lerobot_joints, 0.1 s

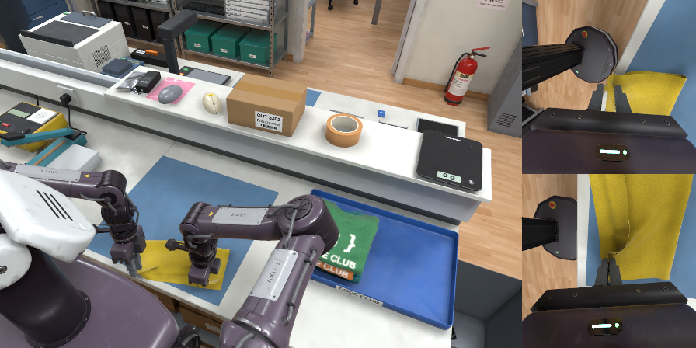R joints 95 7 -118 100 -57 1 80, 378 38 24, -2 8 -100, 97 22 0, 2. L joints 95 62 -119 119 -68 6 -108, 323 233 38, -23 -14 -96, 92 28 -27, 20. Torso joints 784. Base. Camera -15 -320 975, 64 28 -72, 40 -92 -1
{"right_j1.pos": 94.8, "right_j2.pos": 6.5, "right_j3.pos": -117.8, "right_j4.pos": 100.2, "right_j5.pos": -57.3, "right_j6.pos": 0.7, "right_j7.pos": 79.7, "right_grip.pos": 2, "left_j1.pos": 95.0, "left_j2.pos": 61.7, "left_j3.pos": -119.4, "left_j4.pos": 119.2, "left_j5.pos": -67.8, "left_j6.pos": 5.8, "left_j7.pos": -107.6, "left_grip.pos": 19, "t1.pos": 784.0, "forward.pos": 0.0, "left.pos": 0.0, "turn_left.pos": 0.0}

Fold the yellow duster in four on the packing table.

{"right_j1.pos": 94.8, "right_j2.pos": 6.5, "right_j3.pos": -117.9, "right_j4.pos": 100.2, "right_j5.pos": -57.3, "right_j6.pos": 0.7, "right_j7.pos": 79.7, "right_grip.pos": 0, "left_j1.pos": 94.9, "left_j2.pos": 62.8, "left_j3.pos": -119.6, "left_j4.pos": 121.4, "left_j5.pos": -66.7, "left_j6.pos": 1.5, "left_j7.pos": -106.9, "left_grip.pos": 14, "t1.pos": 784.0, "forward.pos": 0.0, "left.pos": 0.1, "turn_left.pos": 0.0}
